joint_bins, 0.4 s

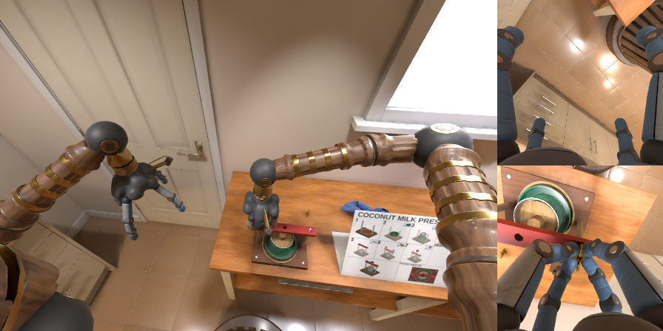R joints 25 90 -108 122 81 -75 39, 487 8 1073, -1 0 -100, 52 86 -1, 12, tips 0 -16 179, 15 1 179, 0 16 178, -17 -1 179. L joints -96 -66 102 138 81 -115 140, 444 386 1195, 0 0 -100, 0 -100 0, 195, tips 0 110 179, 110 0 179, 0 -110 179, -110 0 179. Torso joints 506. Base. Camera 117 12 1753, 70 8 -71, 11 -99 0

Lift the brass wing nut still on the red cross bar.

126 136 124 129 132 136 18 1 128 128 128 127 128 127 128 128 128 128 128 128 127 127 130 128 130 128 129 255 128 128 128 128 128 128 128 128 128 128 128 128 125 128 128 128
